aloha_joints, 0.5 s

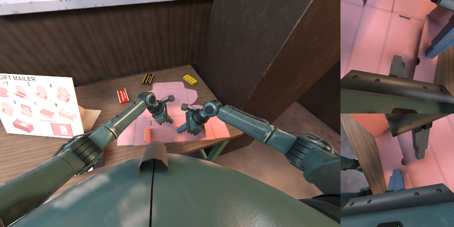R joints 34 36 -58 89 75 -59 -51, 440 -86 814, 5 58 -81, 100 -9 -1, 0. L joints 42 3 -50 56 57 -67 -58, 514 -48 798, 2 -50 -86, -100 -2 -2, 0. Torso joints 464. Base. Head -5 52. Camera 101 -6 1386, 62 -6 -78, -9 -100 0
[0.737, 0.046, -0.871, 0.970, 1.001, -1.168, -1.012, 0.00, 0.597, 0.630, -1.004, 1.560, 1.315, -1.026, -0.887, 0.00, 0.464, 0.000, 0.000, 0.000, -0.092, 0.902]

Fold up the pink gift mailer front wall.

[0.734, 0.039, -0.876, 0.947, 1.002, -1.169, -1.017, 0.00, 0.547, 0.774, -0.973, 1.756, 1.228, -1.015, -0.679, 0.00, 0.463, 0.000, 0.000, 0.000, -0.092, 0.902]
